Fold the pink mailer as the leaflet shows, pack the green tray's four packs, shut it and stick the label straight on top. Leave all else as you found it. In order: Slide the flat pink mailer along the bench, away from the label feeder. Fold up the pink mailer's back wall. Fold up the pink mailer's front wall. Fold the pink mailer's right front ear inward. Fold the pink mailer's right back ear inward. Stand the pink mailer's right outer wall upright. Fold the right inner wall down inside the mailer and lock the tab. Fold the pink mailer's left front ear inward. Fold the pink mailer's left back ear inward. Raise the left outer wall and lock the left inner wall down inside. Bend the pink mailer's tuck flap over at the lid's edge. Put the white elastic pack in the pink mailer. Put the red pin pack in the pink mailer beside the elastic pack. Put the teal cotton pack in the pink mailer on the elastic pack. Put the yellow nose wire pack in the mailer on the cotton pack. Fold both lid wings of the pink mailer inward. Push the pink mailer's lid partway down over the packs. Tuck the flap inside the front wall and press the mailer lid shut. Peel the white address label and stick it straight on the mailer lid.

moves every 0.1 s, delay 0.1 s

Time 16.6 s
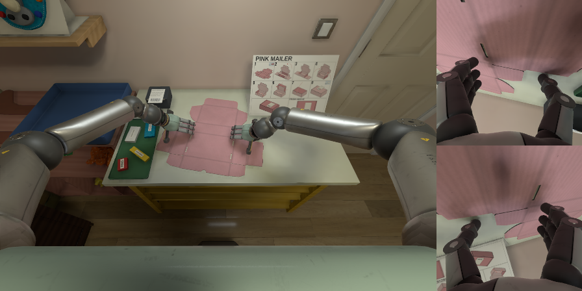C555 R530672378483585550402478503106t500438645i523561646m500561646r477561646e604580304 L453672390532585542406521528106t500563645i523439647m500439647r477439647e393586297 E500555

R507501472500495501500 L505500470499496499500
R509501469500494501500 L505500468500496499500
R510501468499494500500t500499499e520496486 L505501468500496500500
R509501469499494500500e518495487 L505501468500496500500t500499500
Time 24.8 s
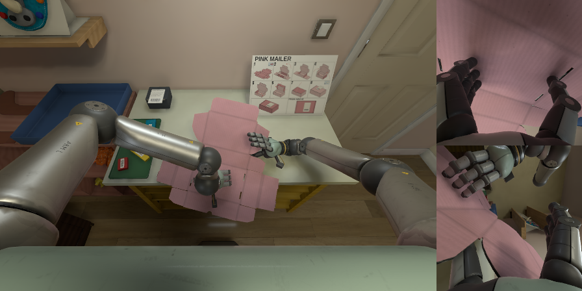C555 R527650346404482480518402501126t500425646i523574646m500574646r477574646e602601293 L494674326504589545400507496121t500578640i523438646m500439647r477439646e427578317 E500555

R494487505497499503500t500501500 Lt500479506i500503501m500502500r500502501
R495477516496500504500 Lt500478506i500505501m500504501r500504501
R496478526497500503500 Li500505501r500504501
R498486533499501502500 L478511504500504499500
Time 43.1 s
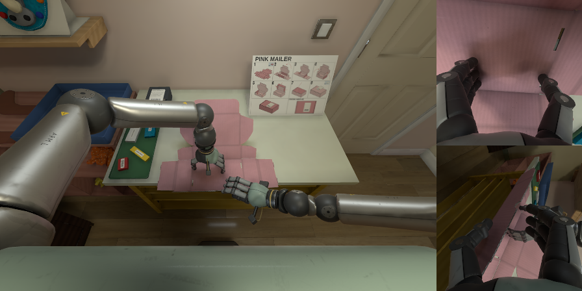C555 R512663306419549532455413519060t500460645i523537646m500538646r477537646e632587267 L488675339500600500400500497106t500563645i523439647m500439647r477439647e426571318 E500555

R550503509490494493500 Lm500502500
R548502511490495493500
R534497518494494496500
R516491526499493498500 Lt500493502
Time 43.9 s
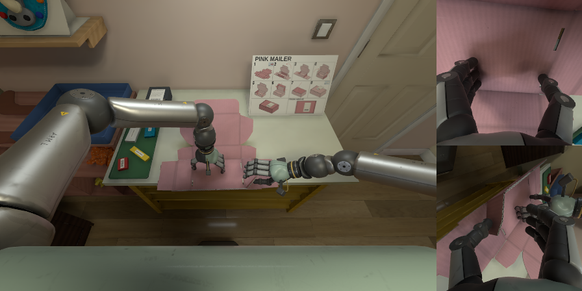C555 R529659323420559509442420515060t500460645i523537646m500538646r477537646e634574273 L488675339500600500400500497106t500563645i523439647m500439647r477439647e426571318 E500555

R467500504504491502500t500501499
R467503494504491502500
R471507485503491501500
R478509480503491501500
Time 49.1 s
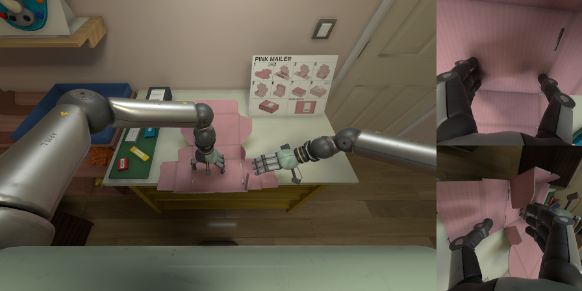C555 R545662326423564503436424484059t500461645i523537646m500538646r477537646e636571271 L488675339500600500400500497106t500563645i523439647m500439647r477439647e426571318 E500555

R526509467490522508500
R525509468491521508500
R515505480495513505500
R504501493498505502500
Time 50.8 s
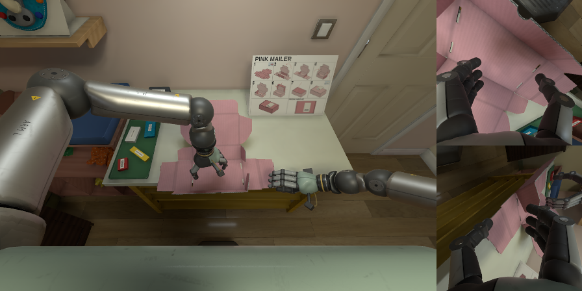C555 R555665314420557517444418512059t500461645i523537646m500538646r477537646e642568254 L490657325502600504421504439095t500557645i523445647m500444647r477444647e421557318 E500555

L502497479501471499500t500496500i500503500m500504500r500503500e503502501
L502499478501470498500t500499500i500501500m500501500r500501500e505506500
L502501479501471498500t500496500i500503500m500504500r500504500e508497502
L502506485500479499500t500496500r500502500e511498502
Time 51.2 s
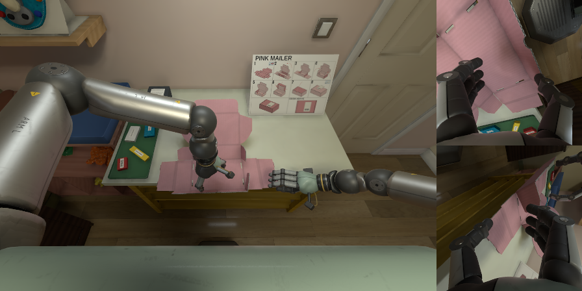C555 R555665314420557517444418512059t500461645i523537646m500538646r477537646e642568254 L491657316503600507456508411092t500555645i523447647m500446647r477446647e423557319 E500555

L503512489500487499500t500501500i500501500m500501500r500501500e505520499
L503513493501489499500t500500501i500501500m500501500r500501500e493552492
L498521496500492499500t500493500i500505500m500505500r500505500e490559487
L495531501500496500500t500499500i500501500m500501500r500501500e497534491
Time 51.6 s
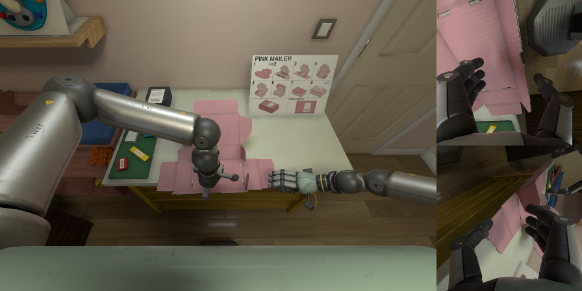C555 R555665314420557517444418512059t500461645i523537646m500538646r477537646e642567254 L493661312502600508476509403089t500554646i523448647m500448647r477448647e421573316 E500555

R505505498 L497534504i500499500e505507499
R516516497 L500530505m500498500e507501501
R517521498 L501523505e504506499
R506518502 L500520501e502511497
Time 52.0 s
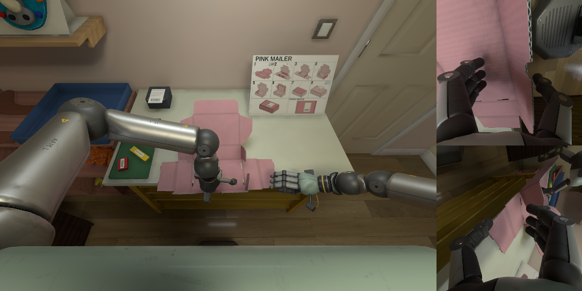C555 R559670314420557518444418512059t500461645i523537646m500538646r477537646e642569255 L492675314502600508478509403086t500553645i523449647m500449647r477449647e424576316 E500555

R492512508 L496515499498503500500e500507498
R482505515 L493512500493509502500
R482500515 L492510503488514504500
R491499508 L492509503486515505500i500503501
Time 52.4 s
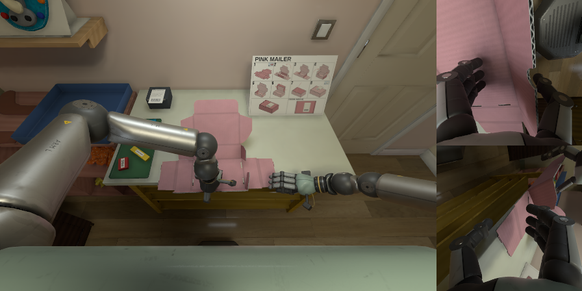C555 R556674319420557518445418512059t500461645i523537646m500538646r477537646e639573262 L492676317502600509469509405088t500553645i523446646m500447646r477449645e423575317 E500555

L492509502486515506500r500498502
L492509501486515506500i500504501m500500502r500496502
L493509501486515507500i500506501r500494502e522494505
L493509501486515508500i500506502r500491502e530489507
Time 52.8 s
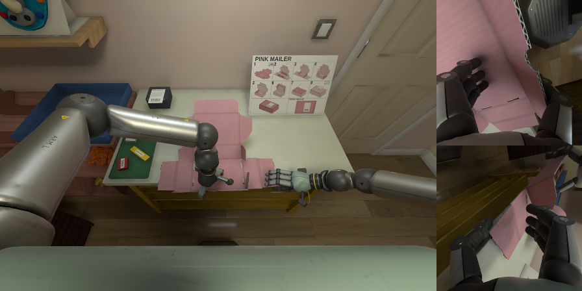C555 R555674320420557518444418512059t500461645i523537646m500538646r477537646e639573262 L489675318498600498450497413086t500553645i523445646m500449646r477455646e426571319 E500555

L493510500487512507500t500500499i500508502m500499502r500489502e526492505
L494512497490507506500i500509502r500486501
L495513496i500510502m500498502r500484500
Li500511502r500482500
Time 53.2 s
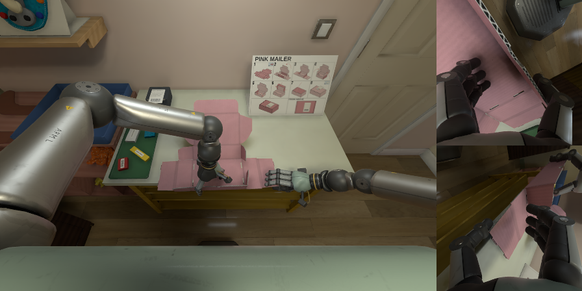C555 R554674319420557518444418512059t500461645i523537646m500538646r477537646e639573262 L488674320493599492440489421086t500553645i523444646m500450646r477457647e430567320 E500555

Li500512502m500497502r500480500
R499499502 L496514495493503505500i500513502r500479499
R498499505500499500500 L495513496492504505500i500513501m500497501r500478498
R498494506500499501500 L495513497491506506500i500513501r500478497
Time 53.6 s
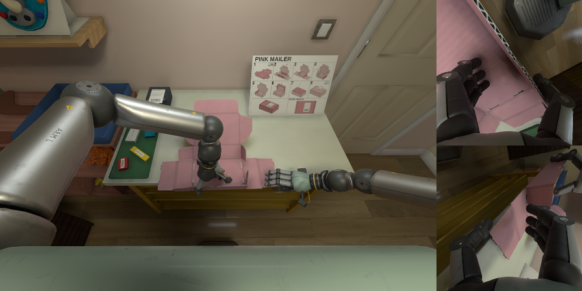C555 R554674320420557517444418512060t500461645i523537646m500538646r477537646e639574263 L488673320492599491439489422086t500553644i523446647m500449647r477454648e430567320 E500555

R499485504501499504500 L495513498491506506500r500479497e525502502
R499478502501500506500 L496513497492505506500r500479497e525500502
R497473504502500508500 Lm500496501e518507500
R494470507502500510500 Li500506501
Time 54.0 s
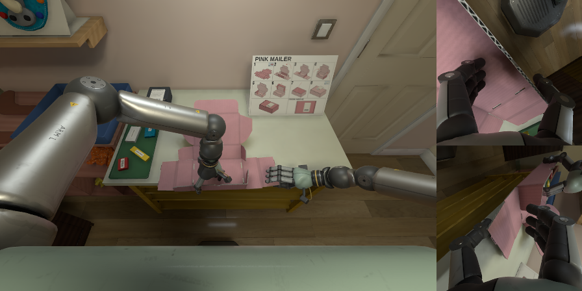C555 R554666321416551518450414511060t500460645i523537646m500538646r477537646e640571260 L488673321490599489435485425086t500553644i523451647m500450647r477444646e433564321 E500555

R491468508502500511500 Lt500500501r500488499
R487468508503500513500 Li500505501r500489499
R483470508503499514500 Lm500495501r500491499
R479473508503499514500t500502499 Li500505501
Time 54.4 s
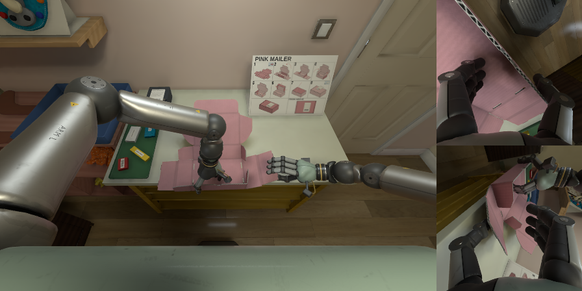C555 R550653325408535519466406508061t500459645i523537646m500538646r477537646e641571259 L488673321490599489435485425086t500553645i523451647m500449647r477443646e433565321 E500555

R474476509503500513500 Li500504501r500493500
R470480509503500513500 Lm500495501r500494500
R467484509503500513500t500502500 Li500503501r500495500
R466491508503501510500 Lm500494501r500496501
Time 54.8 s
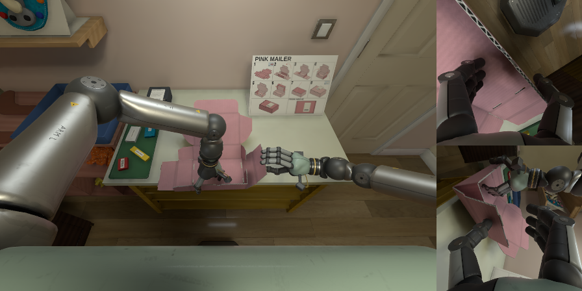C555 R538642328403515519485401503060t500460644i523537646m500538646r477537646e638577263 L488673321490599489435485425087t500554645i523451647m500449647r477443646e433565321 E500555

R466500506502501506500e487518517 Lr500497501
R467507505501500503500 Li500502501r500498501
R469511505 Lr500499501
R484513505500498501500t500499501i500501500m500501500r500501500 Li500501501m500493500r500500501
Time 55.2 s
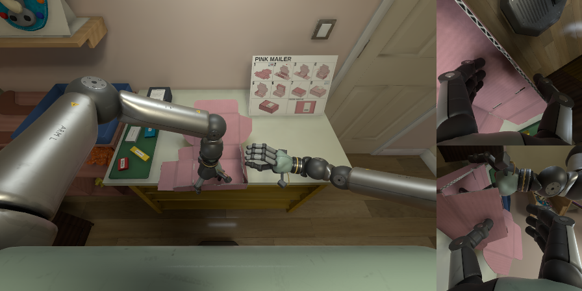C555 R524643331402507520493400501058t500462644i523537646m500538646r477537646e632585270 L488673321490599489435485425086t500554645i523451647m500450647r477443646e433565321 E500555

R510514506500494503500t500498501 Lt500499500r500501501
R525514506503492503500t500494501i500503500m500502500r500503500 Lt500499499i500500501r500502501
R522514505508492501500t500491501i500503500m500503500r500503500 Lr500503501
R512512505511493500500i500501500m500501500r500501500 Li500499500m500492500r500504501
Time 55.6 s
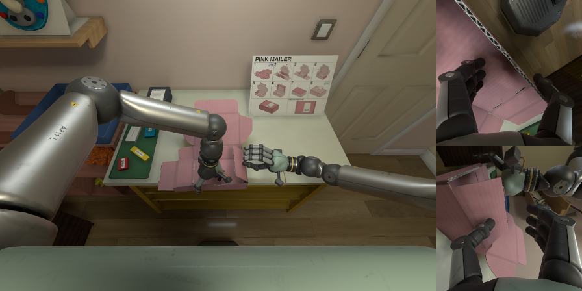C555 R528648333401503511497400497057t500464645i523539646m500539646r477539646e629588273 L488673321490599489435485425086t500553645i523451647m500450647r477443646e433565320 E500555

R504509504513495499500t500488500i500504500m500504500r500504500 Li500498500r500505501
R500508503515496498500t500490500i500501500m500501500r500501500 Lr500506501
R498507503515496498500t500487500i500504500m500504500r500504500 Li500497500
R499508504515496497500t500488500i500501500m500502500r500501500 Lm500491500r500508502
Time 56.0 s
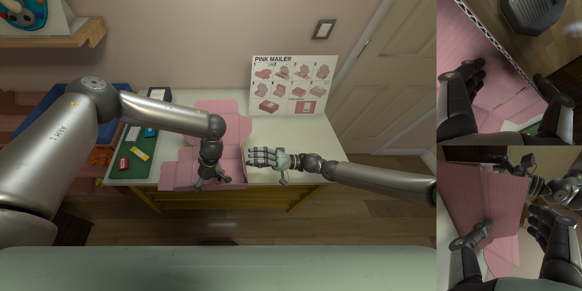C555 R530651334400502505497402479063t500461645i523541646m500541646r477541646e626589277 L488673321490599489435485426085t500553644i523451647m500450647r477444646e433565320 E500555

R499509504515497497500t500482500i500505500m500505500r500505500 Li500496501
R498509504516497498500t500485500i500501500m500501500r500501500 L496514495m500491500r500510502
R498507504516496498500t500488499i500503500m500503500r500503500 Lt500501501i500495501m500490500
R498505507513497495500t500489499i500506500m500505500r500506500 Lr500511502
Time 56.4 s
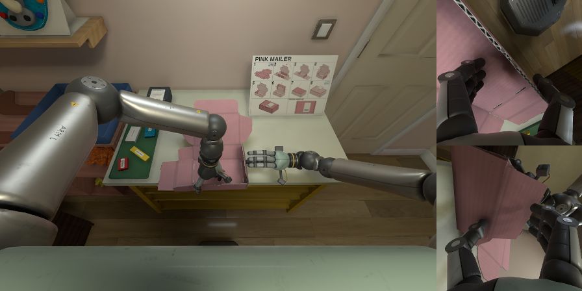C555 R530655336400504500496411454079t500448645i523544646m500545646r477544646e623589282 L488673320490599489435485426085t500553644i523451647m500450647r477444646e433565320 E500555

R496503512509500490500m500506500 Li500494500r500512502
R495502516507502487500t500495500i500505500 Li500493500m500489499r500513502
R495503519505502486500t500505500 Lt500499500r500514502
R495506523501502488500t500508501i500501500e493485517 Li500492500m500488499
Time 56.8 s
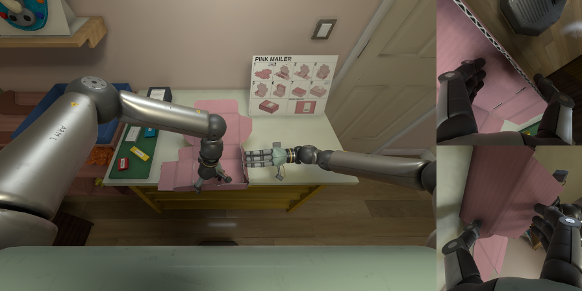C555 R529657341402519501484420442093t500439644i523552646m500550646r477550647e622582287 L488673320490599489435485426087t500554645i523451647m500450647r477444646e433565320 E500555

R496509528494502492500e485496520 Lr500515502
R497511532489502495500i500499500 Lt500499500i500491500r500516502
R497512532488502497500 Lm500488499r500517502
R495508524491499501500i500497501 Li500490500r500518502
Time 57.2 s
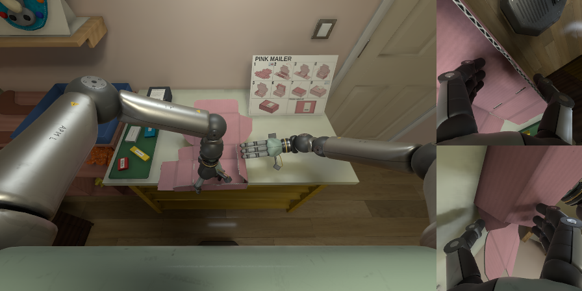C555 R528660352404529501474418449086t500446645i523554646m500550646r477550646e617582294 L488673321490599489435485426087t500554645i523451647m500449646r477444646e433564320 E500555

R492504512496494506500t500501500i500496501 Lt500499500r500519502
R490500502500491510500i500495501 Li500489500r500520502
R490499498502491511500i500494501
R491498494506493508500 Li500488500m500490500r500521502
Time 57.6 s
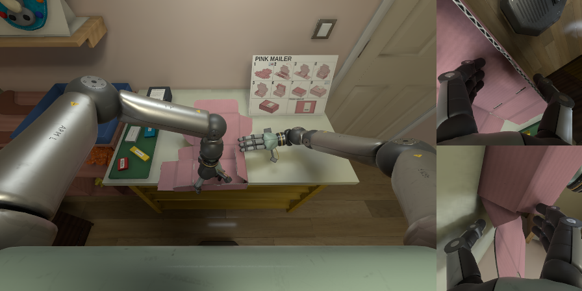C555 R525662358403520489488413453086t500447645i523551647m500550646r477550646e602592300 L488673320490599489434485426088t500553645i523451647m500447646r477445646e433564320 E500555

R494495487511497503500 Li500487499r500521501
R496492482515499499500 Lm500491500r500522501
R498491481516500498500i500498500 Li500486499
R497493482515502497500 Lr500497500
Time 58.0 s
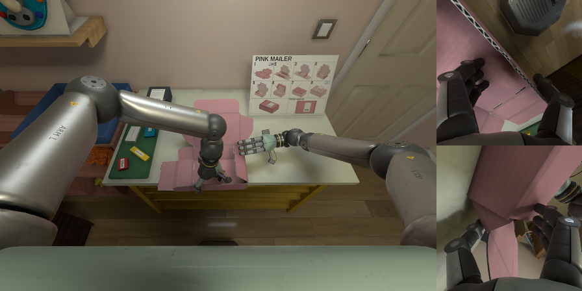C555 R523659354402517487493420441086t500447645i523550647m500550646r477550646e606589298 L488673320490599489434485426090t500553645i523449646m500445646r477460647e433564320 E500555

R496495482514505496500 Lm500495501r500487500
R496497486510506496500t500502500i500499500 Lm500496501r500485499
R497499492505503498500t500503500 Lr500488499
Ri500500499 Lm500497502r500489500
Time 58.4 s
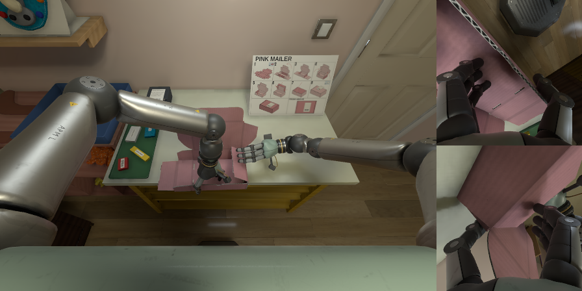C555 R522657347403524498485434426087t500445645i523549647m500551646r477550646e617581294 L488673320490599488434485426091t500553645i523448646m500444646r477455647e433565320 E500555

Rt500504500i500501500 Lm500498502r500491500
R499501500t500504500 Lm500499502r500491500
R499501499501500499500t500504500 Lt500501500m500500502r500490499
R498501496503502499500 L497514497494502505500m500501502r500490499
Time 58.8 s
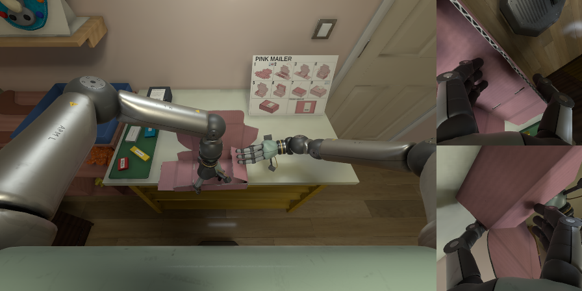C555 R522657346403524498485435426086t500447645i523551646m500551646r477550646e617581294 L488673320490599489434485426091t500553645i523448646m500444646r477452647e433565320 E500555

R497502493505504497500 Lm500502502r500490499
R495505493508506492500e508486498 L497514496494502506500
R494507495510507488500t500504500 L497514496m500503502
R493508497510505486500 L497514496494502505500r500495500
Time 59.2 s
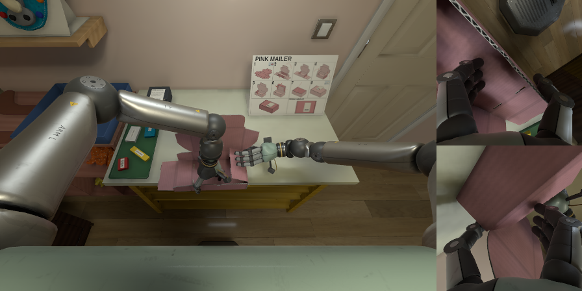C555 R521658344405532507475444421085t500448645i523551646m500551646r477550646e620576293 L488673320489599489433484427091t500553645i523448646m500445646r477446646e434564320 E500555

R494509497509502484500t500503501e503488501 Lm500504503
R495509497509500483500e502491501 Lr500497501
R496509497507498484500e498489506 Lm500505503
R498506499501502485500t500501500 Lt500498500i500498500m500503501r500501501
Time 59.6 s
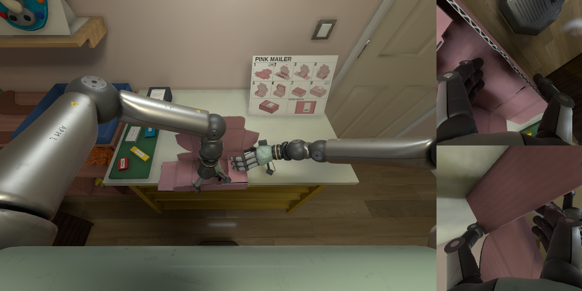C555 R519662344415551515463464415084t500449645i523550646m500551646r477550646e621570294 L488673321489599489433485427090t500554645i523448647m500446646r477446646e433564320 E500555

R500504502496507487500t500501500 Lt500494500i500503500m500504500r500504500
R502503503494509487500 Lt500490500i500506500m500506500r500506500
R503501503493510487500 Lm500505501
R503500504494510487500t500500501 Lt500494500i500505501r500505501
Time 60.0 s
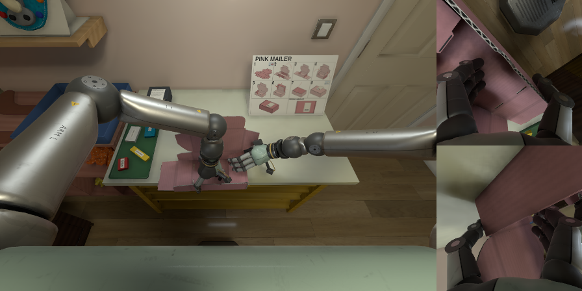C555 R520663344429567519449468420084t500449645i523553646m500551646r477550646e620565296 L488673321489599489433485427084t500550645i523450646m500448646r477448646e434564320 E500555

R502501505494510487500t500499500i500496501 Lt500497500i500504501m500503501r500504501
R502501505494510487500i500494501 Lt500498500i500503501m500502501r500503501
R502500506494510488500t500501500i500498501m500498500r500498500 Lt500499500i500502501
R501501502494508491500t500502499 Lt500500501m500501501r500502501
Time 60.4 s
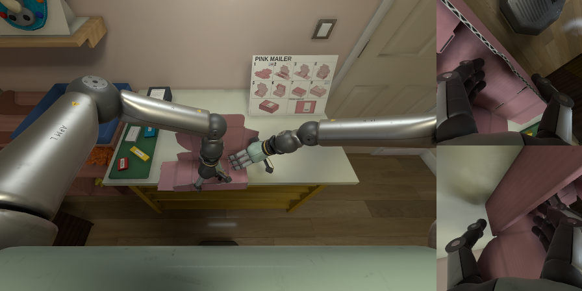C555 R522664345446581521432472432084t500449645i523556646m500550646r477550646e615560301 L488673321489599489433485427084t500550645i523450646m500448645r477449645e434564320 E500555

R499501498494507493500t500505500i500495501m500497500r500497500
R499501495494506494500
R498501494494506494500t500504500i500495500m500498500r500498500e486494511 Lt500499500i500501501
R498502494494506494500m500498500r500498500e486493511 Lt500500499r500501501
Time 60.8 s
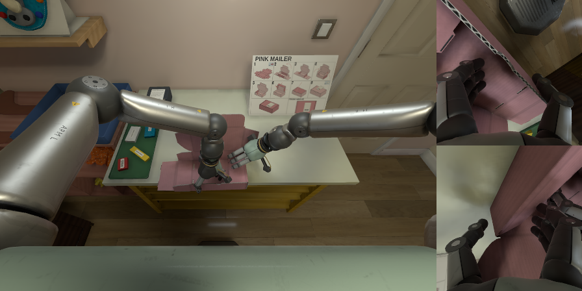C555 R523664344457588519423474442078t500452645i523553647m500548646r477548646e610558305 L488673321489599489433484428086t500552645i523450646m500448645r477449645e434564320 E500555

R498502494494506494500t500502500i500497500m500498500
R499502495493506495500t500503500m500498500r500498500 Lm500500501
R499502494493506495500t500503500i500497500m500497500r500497500
R499502494493508496500t500503500i500497500
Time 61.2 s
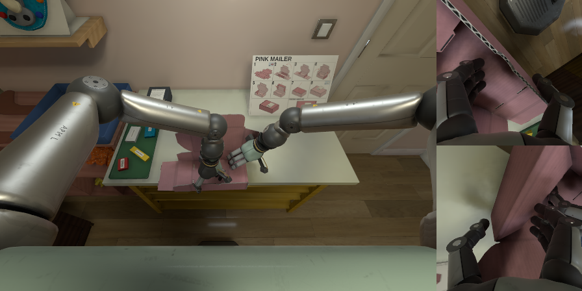C555 R523665342466593513415475453073t500455645i523551647m500546646r477546646e605556309 L488673321489599489433485428086t500552645i523450646m500448645r477449645e434564320 E500555

R499501493493509497500t500503500i500496500m500497500r500497500
R499501493493510497500t500504499i500495500m500496500r500496500
R499502493493511498500t500504499i500495500m500496500r500496500
R499502494493511498500t500504500i500495500m500496500r500496500
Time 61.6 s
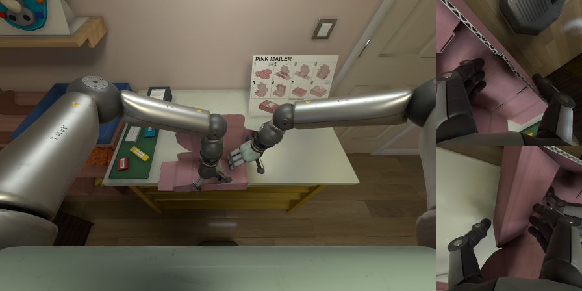C555 R523666339471596507409475468066t500458645i523547646m500542646r477542646e603557310 L488673321489599489433485428086t500552644i523450646m500448645r477449645e434564320 E500555

R500502493493511498500
R500501493493512498500t500505500i500495500m500496500r500496500
R500503493494511497500i500495500m500495500r500496500
R500508493495508493500t500504500i500495500m500495500r500496500
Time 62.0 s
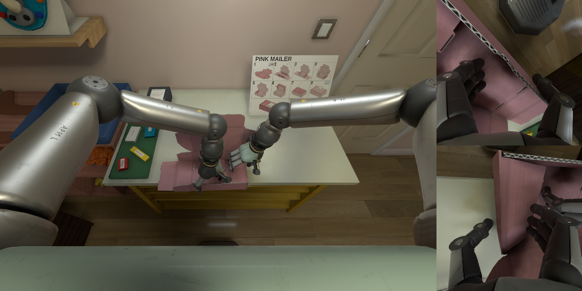C555 R523666336475597502404475488060t500463645i523543646m500540646r477538646e601558311 L488673321489599489433485428086t500552644i523450646m500448645r477449645e434564320 E500555

R500514493497506490500t500504500i500496500m500494500r500496500e476502512
R501517494499503489500t500504500i500496500m500495500r500495500
R501516496500501489500t500504499i500496500m500495500r500495500
R502511498500500493500t500504499i500496500m500496500r500495500
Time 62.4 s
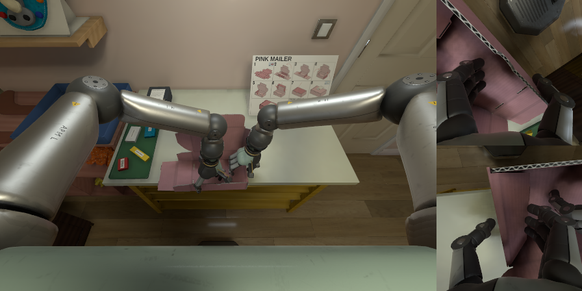C555 R524672333488599500401488496050t500467645i523538646m500534646r477534646e591560316 L488673321489599489433485428086t500552644i523450646m500448645r477449645e434564320 E500555

R502506499t500504500i500496500m500496500r500496500
R502503500m500496500r500496500
R502501500t500503500i500497500m500496500r500496500
R502500500t500503500i500497500m500496500r500496500
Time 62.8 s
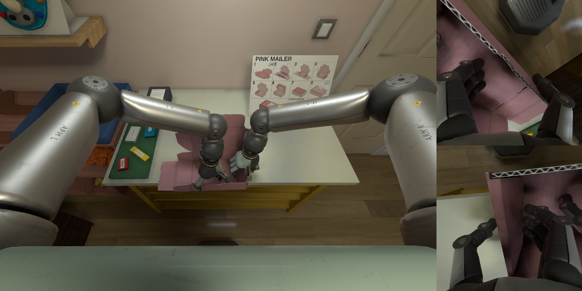C555 R525674333492600500400492496042t500471644i523534646m500531646r477531646e590560316 L488673321489599489433485428086t500552644i523450646m500448645r477449645e434564320 E500555

R502500500t500504500i500496500m500496500r500495500
R502499500t500505499i500496500m500495499r500495499
R503499500t500506499i500496500m500494499r500494499
R503499500t500506499i500495500m500493499r500493499
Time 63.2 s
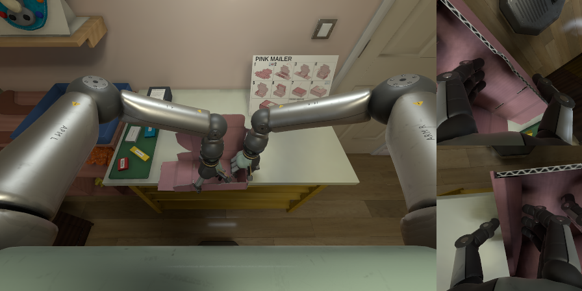C555 R526674333492600500400492496037t500474644i523531646m500529647r477529647e590560316 L488673321489599489433485428086t500552644i523450646m500448645r477449645e434564320 E500555

R503499500t500506499i500496499m500493499r500493499
R503499500500500502500t500507498i500495499m500492499r500492499
R504499501500500503500t500507498i500495499m500492498r500491498
R504499501500500504500t500506498i500494499m500491498r500490498
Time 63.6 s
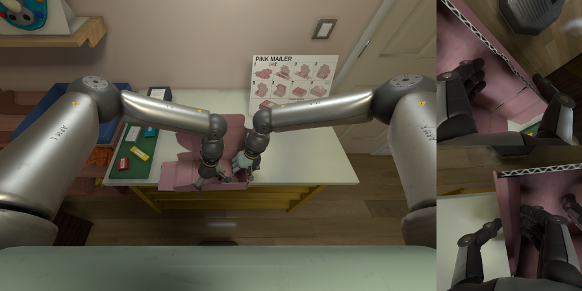C555 R527674333490600500401490496027t500482642i523526646m500526647r477526647e593560315 L489673320489599489433485428086t500552644i523450646m500448645r477448645e435564320 E500555

R504499500500500505500t500505499i500494499m500490498r500490498
R505498500500500507500t500505499i500493499m500489498r500489498
R505498501500501510500t500506499i500493499m500489498r500489498
R505498501500500512500t500507498i500493498m500489497r500489497
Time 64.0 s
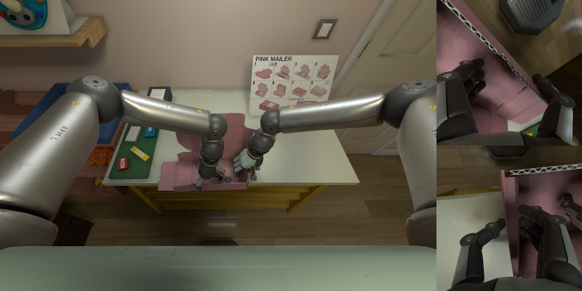C555 R527674333481598499402481495019t500486642i523523646m500523647r477523647e600562311 L489673320489599489433485428086t500552644i523450646m500448645r477448645e435564320 E500555

R504497501500500513500t500508497i500493498m500489497r500489497
R503497501500500513500t500508497i500493498m500489497r500488497
R503497501500500513500t500508497i500493499m500490497
Rt500509497i500494499m500490497r500490497
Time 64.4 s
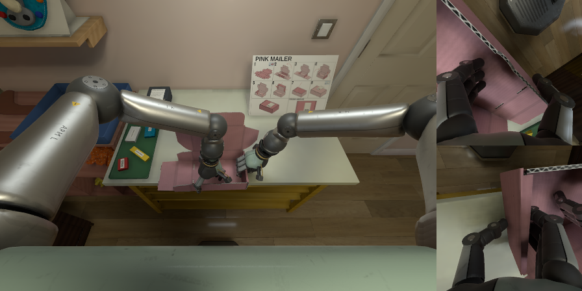C555 R527674333464593498407464496010t500490641i523518645m500517646r477517646e610565304 L488673320489599489433484428086t500552644i523450646m500448645r477448645e434564320 E500555

Rt500510496i500494499r500490497
Rt500511495i500493498m500490497r500490496
Rt500512495i500494499m500491498r500491497
Rt500513494i500494498m500491497r500490497
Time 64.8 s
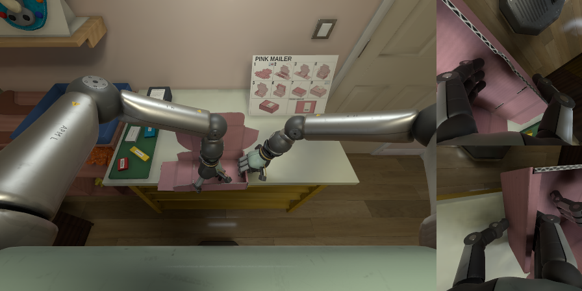C555 R528674333460592498408460496004t500492641i523515645m500514646r477514646e611565304 L488673320489599489433484428086t500552644i523450646m500448645r477448645e434564320 E500555

R498497501500501495500t500514493i500493498m500490496e491493508
R497498500500501489500t500515493i500492498m500489496r500488496
R496499500501500485500t500515492m500488496
R495500500501500485500t500516492
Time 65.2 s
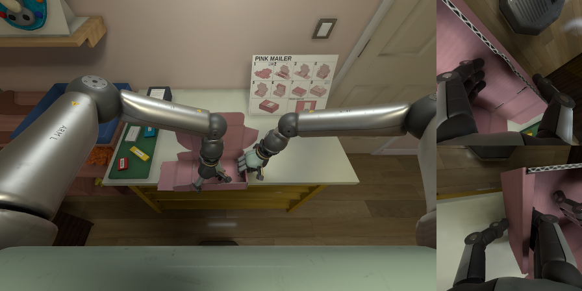C555 R527674333473596499404473496004t500492642i523513645m500513646r477513646e604562309 L488673321489599489433484428086t500552644i523450646m500448645r477449645e434564320 E500555

R496502500500500485500t500517491
R496504500500500486500
R497507500500501487500
R497510500500501489500
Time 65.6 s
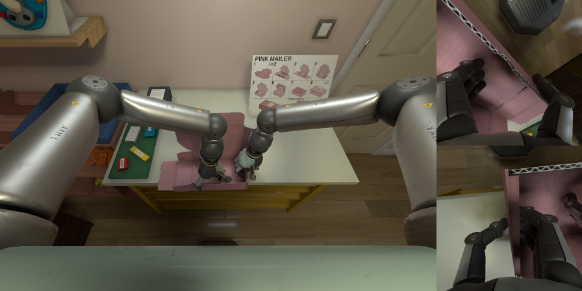C555 R527674334493600500400493496003t500491642i523512645m500512646r477513646e591560316 L488673321489599489433484428086t500552644i523450646m500448645r477448645e434564321 E500555

R498510500500500493500t500516491i500492497m500488495r500488495
hold
Lt500501500i500499501r500501501
hold
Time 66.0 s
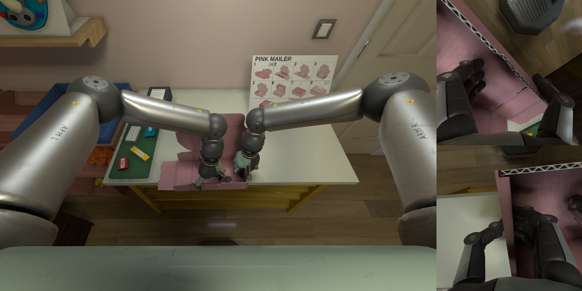C555 R527674334499600501400499496003t500490642i523511644m500511645r477511645e586560318 L488673321489599489433485428086t500552644i523449646m500448645r477448645e434565321 E500555

Rt500513494i500495499m500492498r500492498
R499505500499500503500t500505498i500498499m500497499r500497499
R498501500499500506500t500499500i500501500m500501500r500501500
R498500500500500505500e508499497
